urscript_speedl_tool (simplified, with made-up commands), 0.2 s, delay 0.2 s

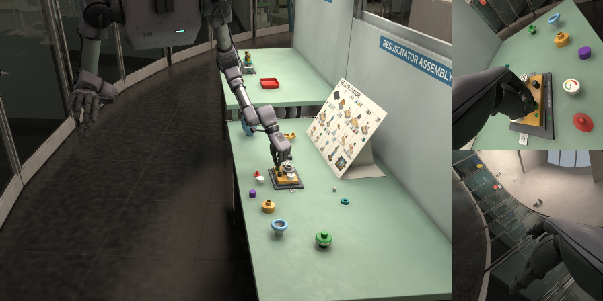R -397 444 1039, -1 65 -76, 40 -69 -60, 96, tips 15 -12 123, 26 105 124, 5 106 125, -16 106 122, -40 102 103. L 206 854 1541, 0 100 0, -56 0 83, 0, tips 15 -38 124, 21 -55 125, 5 -44 64, -12 -41 57, -27 -39 53. Base. Camera 916, -1 45 89, 100 2 0

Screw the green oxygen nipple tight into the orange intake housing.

right: speedl(in_tool([0.000, 0.000, 0.000, 0.00, 0.00, 0.00]), a=5)
right: rq_move(0)
right: set_thumb([0.000, 0.000, 0.000])
right: set_index([0.000, 0.000, 0.000])
right: set_middle([0.000, 0.000, 0.000])
right: set_ring([0.000, 0.000, 0.000])
right: set_little([0.000, 0.000, 0.000])
left: speedl(in_tool([0.000, 0.000, 0.000, -0.03, 0.01, 1.27]), a=5)
left: rq_move(254)
left: set_thumb([0.000, 0.000, 0.000])
left: set_index([0.000, 0.000, 0.000])
left: set_middle([0.000, 0.000, 0.000])
left: set_ring([0.000, 0.000, 0.000])
left: set_little([-0.001, -0.005, -0.003])
set_base([0.000, 0.000, 0.00])
